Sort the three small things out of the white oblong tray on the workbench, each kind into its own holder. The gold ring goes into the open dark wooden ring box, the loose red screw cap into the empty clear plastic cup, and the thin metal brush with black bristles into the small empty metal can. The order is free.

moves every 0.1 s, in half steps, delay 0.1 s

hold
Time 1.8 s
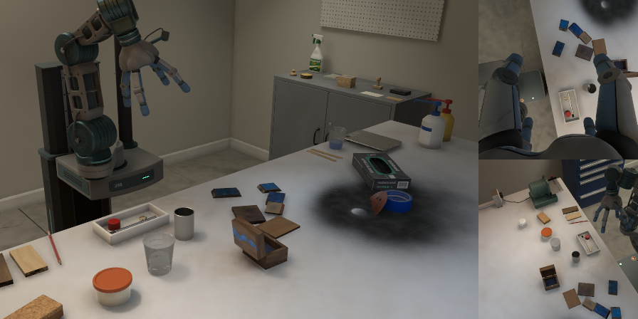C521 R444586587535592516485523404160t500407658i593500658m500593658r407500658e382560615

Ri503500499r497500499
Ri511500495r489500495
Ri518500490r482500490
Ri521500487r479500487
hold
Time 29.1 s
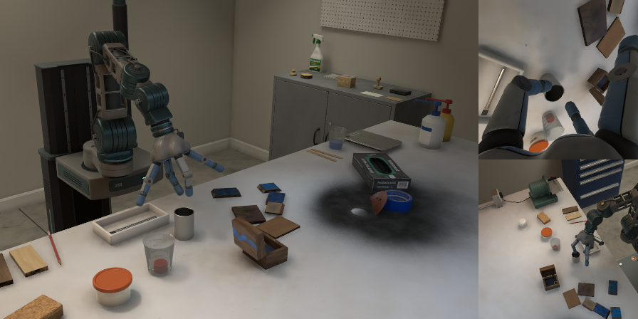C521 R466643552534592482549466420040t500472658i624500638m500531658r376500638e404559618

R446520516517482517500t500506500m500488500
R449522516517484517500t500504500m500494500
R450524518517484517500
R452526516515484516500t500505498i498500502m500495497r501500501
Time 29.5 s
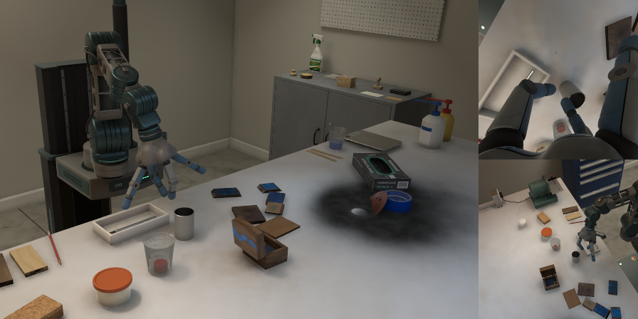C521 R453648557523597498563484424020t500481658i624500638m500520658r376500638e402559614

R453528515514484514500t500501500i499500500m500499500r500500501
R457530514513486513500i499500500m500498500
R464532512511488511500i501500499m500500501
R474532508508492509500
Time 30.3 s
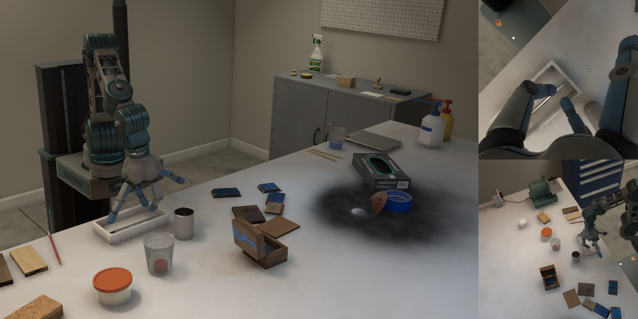C521 R442659561511599512573500432016t500483658i624500638m500518657r376500638e402559607

hold
hold
R500512500
R499526499
R499532499
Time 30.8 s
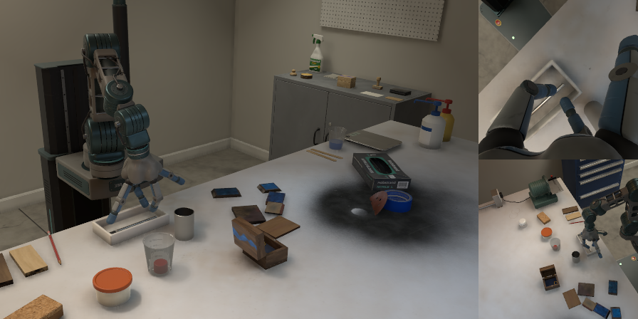C521 R442659561511599512573500432016t500483658i624500638m500518657r376500638e403560607

R500530500
R500524500
R500518500
R499510501
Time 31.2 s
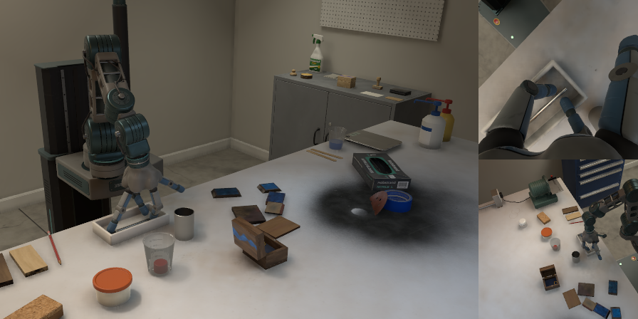C521 R442666561511599512573500432016t500483658i624500638m500518657r376500638e404560603

hold
hold
Rm500502501r500500499
hold
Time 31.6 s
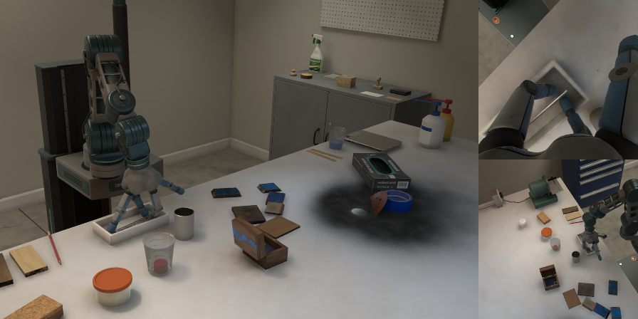C521 R442667561511599511573499432015t500483658i624500638m500516657r375500638e404560603

Rt500506500m500497501
Rr501500501
Rt500506500m500496501r501500501
Rt500506500m500495500
Rt500502499m500497499
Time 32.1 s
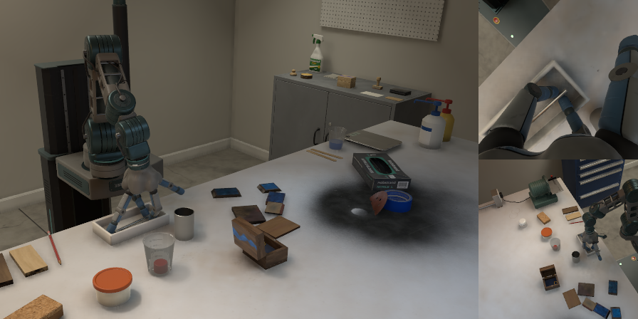C521 R442667561511599511573500432007t500488658i624500638m500514658r375500637e405560603

Rt500504497i496500503m500493496r503500503
Rt500505496i493500506m500491494r507500506
R500502500t500507497m500490495
Ri493500505m500491496r507500506
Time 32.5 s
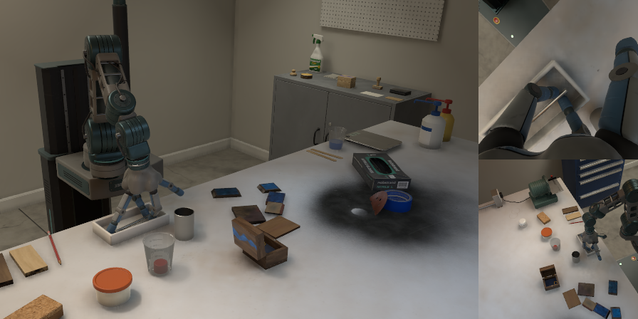C521 R442667561511599511573500432005t500489657i620500641m500513657r376500638e405560603

Ri493500505
Ri493500505
Rt500505497i494500504
Ri494500504r507500506
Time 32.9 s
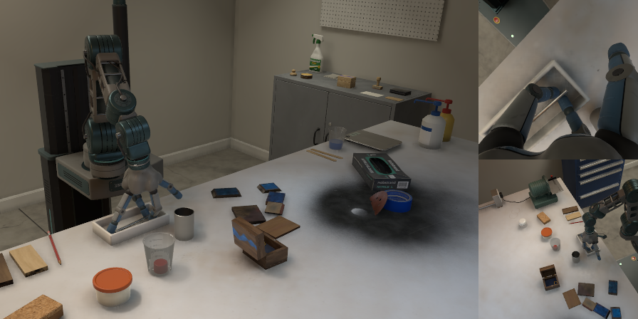C521 R442667561511599511573500432004t500490658i612500647m500513658r376500638e405560603

R500500500i494500504
R500486500
R500470500i495500503
R500452500497504494500i495500503r507500505
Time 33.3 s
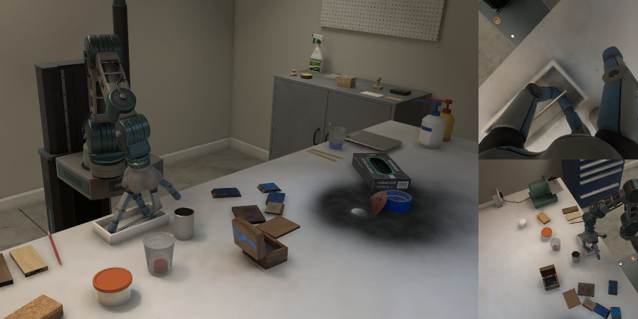C521 R442665561511599511573500432004t500489657i606500651m500513658r381500642e404560604

R503440497493508490500r507500505
R503438497486512486500r507500505
R503444494483514483500r507500505
R503456494483514483500r507500505e465504553
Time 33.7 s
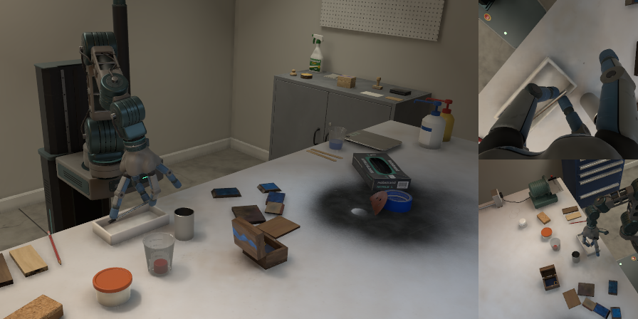C521 R443653560519598503568489428004t500489657i602500654m500513658r388500648e399559613

R503466494486512486500r507500504e471506542
R503482497
R503492500497502497500
R501500499r503500502
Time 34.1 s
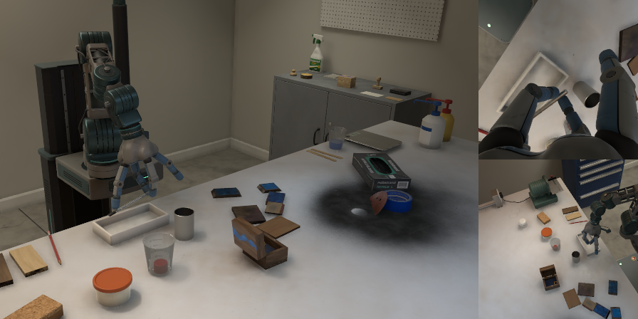C521 R443647559527596493562478425004t500489657i602500654m500513658r395500652e394560622

hold
hold
Rt500505498r499500499
Rr504500502
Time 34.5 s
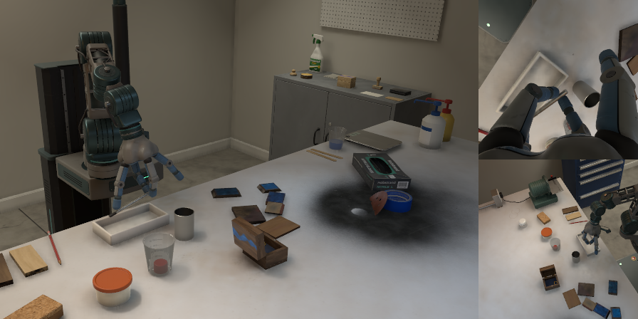C521 R443647559527596493562477425004t500489657i602500654m500513658r397500654e394560622

hold
hold
Rr504500502
Rr504500502
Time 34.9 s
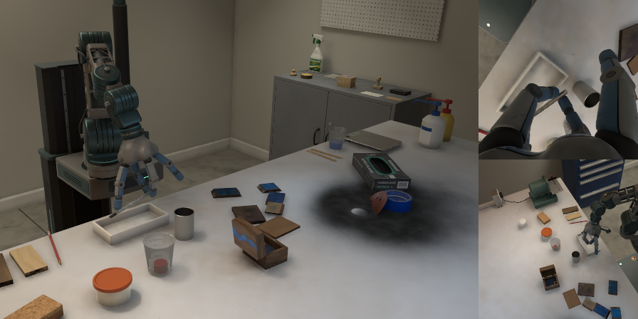C521 R443647559527596493562477425004t500489658i602500654m500513658r401500655e394560622

Rr504500502
Rr504500502
hold
hold
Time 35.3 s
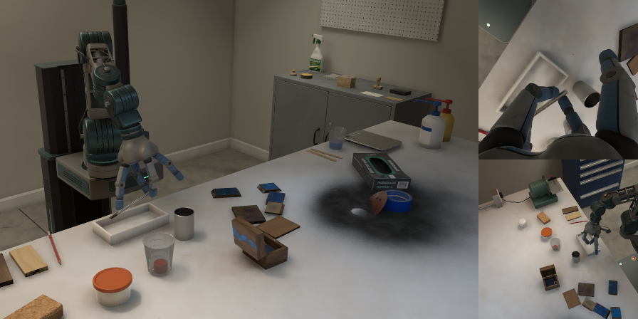C521 R443647559527596493562477425004t500489658i602500654m500513658r405500657e394560622

R506492497499508496500r512500504
R516486493496516493500
R523478489495522489500r511500504
R528474486493526487500r509500502
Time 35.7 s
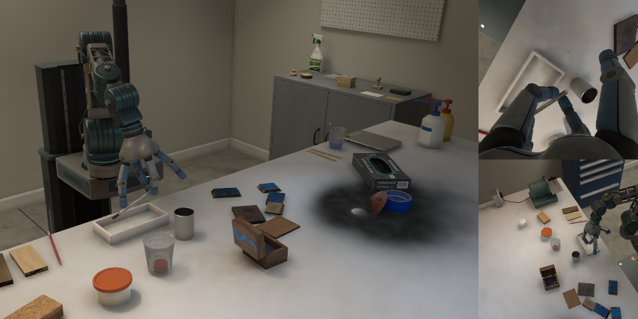C521 R445645558529595489555474421004t500489658i602500654m500513658r414500661e394560624

R531470483493530484500r507500502
R534468484495532483500r506500501
R536468482496532482500
R537466481497532480500
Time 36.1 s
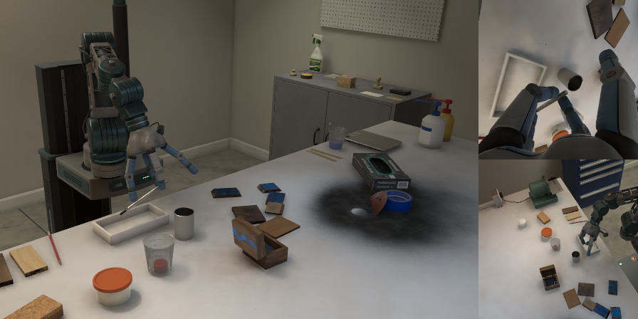C521 R452639554536591478533466412004t500489658i602500654m500513658r422500662e394561628

R537466481499532479500
R538466479500532477500
R538466479502530476500
R538466479506528475500
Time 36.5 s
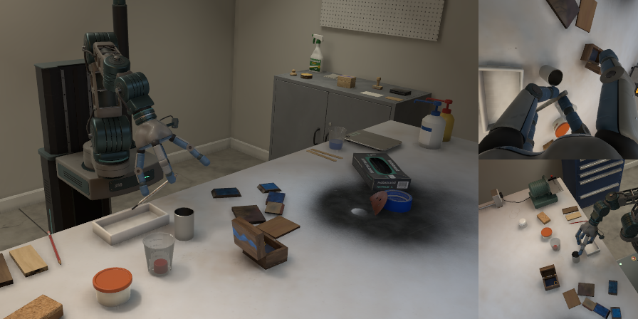C521 R461631550544584469506463407004t500489658i602500654m500513658r423500663e396562630

R538466479509526472500
R537466478512522472500
R534466481513518470500
R533468479516516471500
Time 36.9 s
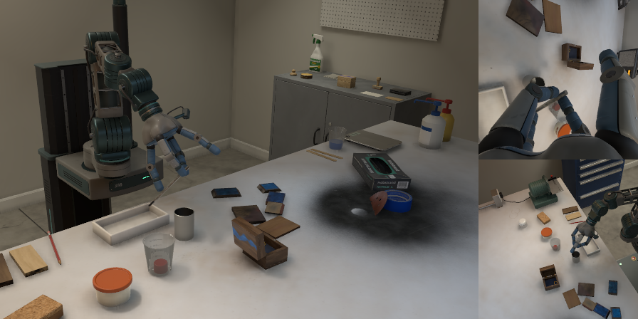C521 R469624545553578466483471406004t500489658i602500654m500513658r423500663e398561628

R533472479517514469500
R531476481519510468500
R529482483517510469500
R524488485515510475500
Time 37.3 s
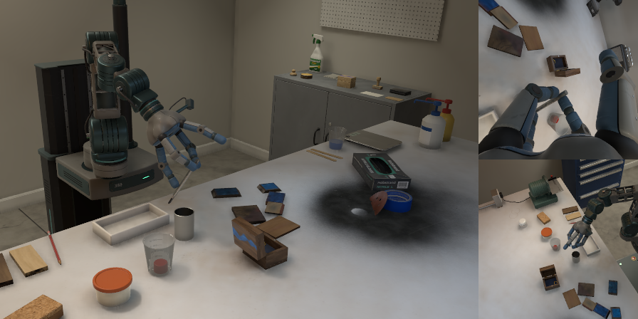C521 R477618541568567470468491406004t500489658i602500654m500513658r423500663e399560619

R520502489510506482500
R514512492506504486500
R507512496503502492500
hold
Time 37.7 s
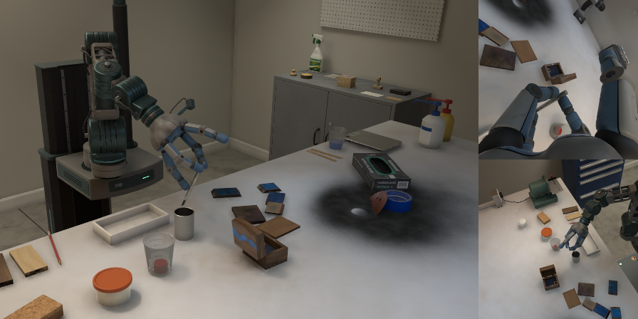C521 R480619539573562471464500407004t500489658i602500654m500513658r423500663e400559616

hold
R499500501500500500500
hold
R500506500
R499518501
R496532501
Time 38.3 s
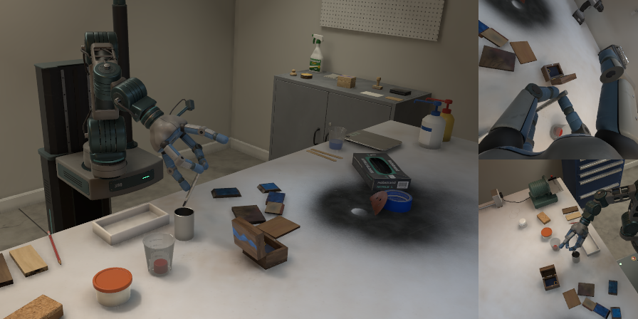C521 R480620539573562471464500407004t500489658i602500654m500513658r423500663e400559615

R494540503
R493546501
R493548501
R494546503
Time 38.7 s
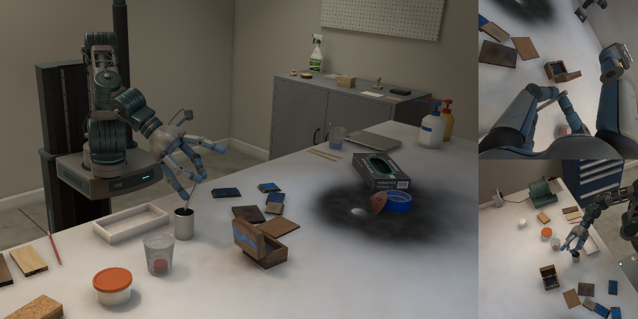C521 R479627540573562471464500407004t500489658i602500654m500513658r423500663e400559614

R496540501
R496532501
R496526501
R496518501
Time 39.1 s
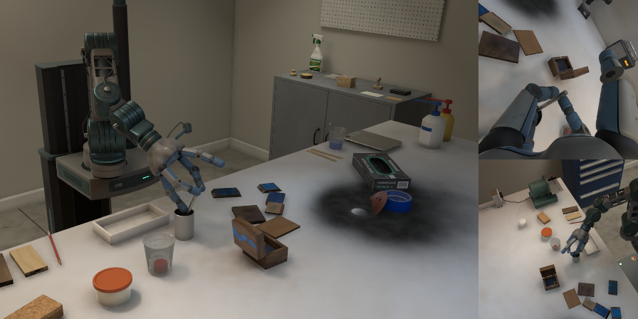C521 R478636540573561471464500407004t500489658i602500654m500513658r423500663e401559610

hold
hold
hold
Rt500492499m500506500r495500497
hold
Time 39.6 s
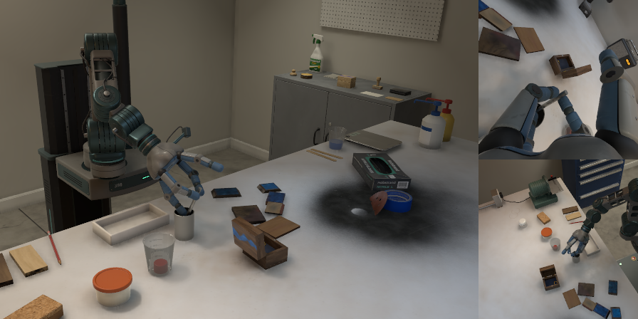C521 R478638540573562471464500407004t500489658i602500654m500513658r423500663e401559609

Rt500492499r495500497
Rt500492498m500506500r495500497
Rt500489500m500506499r497500498
Rt500486502m500506500r497500498
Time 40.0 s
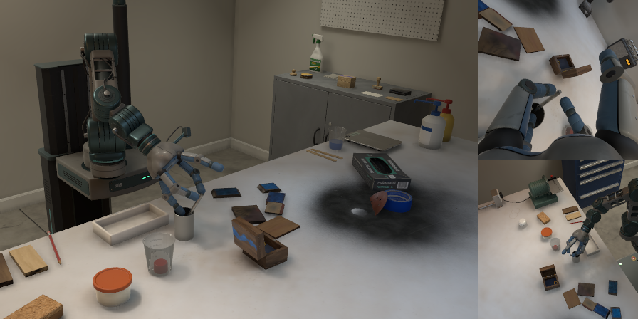C521 R478638540573562471464500407019t500480656i602500654m500518658r418500659e402559609

Rt500483503m500507500r496500497
Rt500483502m500508501r495500497
Rt500484501m500508501r496500497
Rt500484500m500509501r499500498
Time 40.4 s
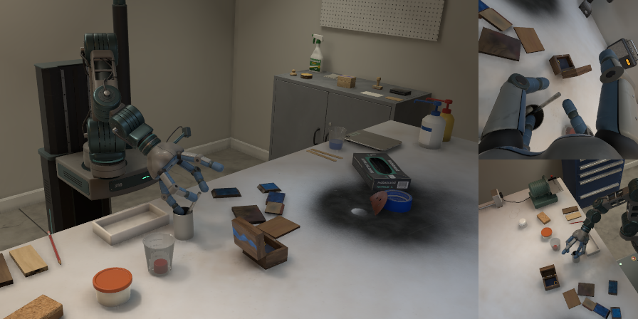C521 R478638540573562471464500407046t500461659i602500654m500526658r415500657e402559609

Rt500484499m500509501
Rt500486499m500509501
Rt500491499m500509501
R491494503m500509500
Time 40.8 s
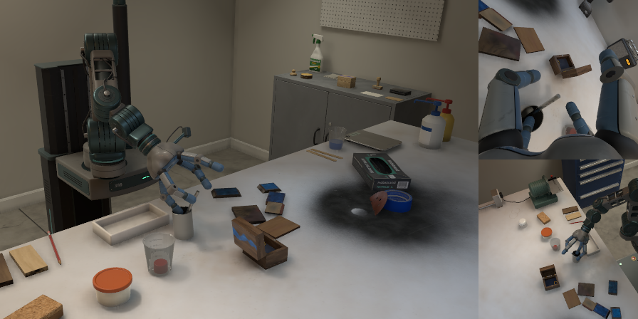C521 R478638540573562471464500407078t500440658i602500654m500538659r414500655e402559609

R477484508m500509500
R459472518501500501500m500509500
R444462523501500504500m500510500
R433454526504500510500m500510500
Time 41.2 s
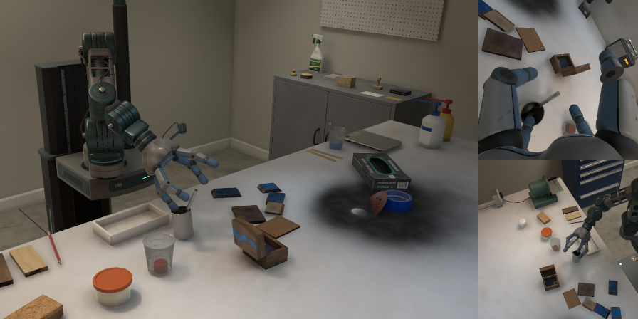C521 R473635542573562471464500407090t500438658i602500654m500546659r414500655e398559613

R425448529508500517500m500509499
R423446530510500521500m500509499
R429450527510500524500m500507499
R442460523508498520500m500505499
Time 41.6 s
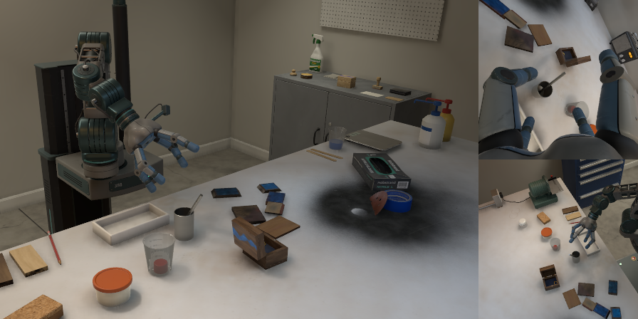C521 R458625548566570473463500407101t500438658i602500654m500557659r414500655e392561627

R454470516507498516500
R469480511505500511500
hold
R499498501
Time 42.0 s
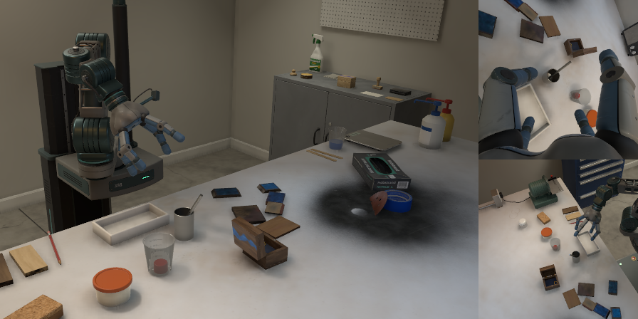C521 R448618552558578477463500407105t500438658i602500654m500562658r414500655e390562630

hold
hold
hold
hold
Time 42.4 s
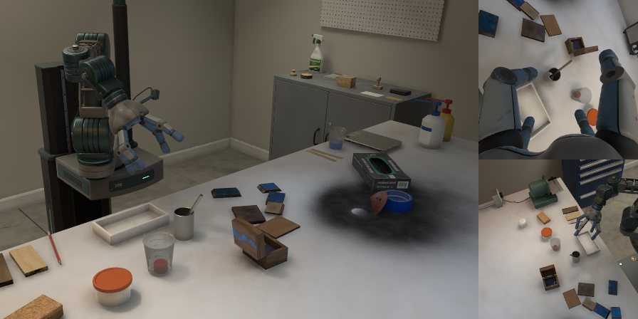C521 R447618552557579477463500407106t500438658i602500654m500562658r414500655e390562630

hold
hold
hold
hold
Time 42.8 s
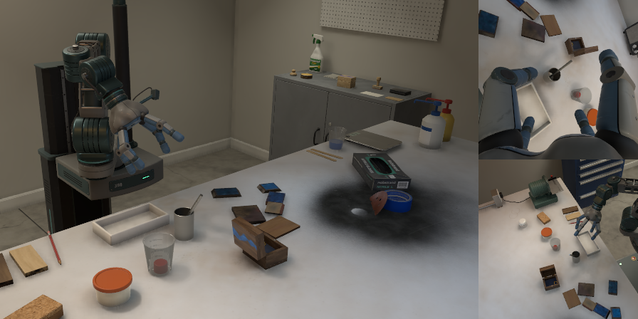C521 R447618552557579477463500407106t500438658i602500654m500562658r414500655e390562630

hold
hold
hold
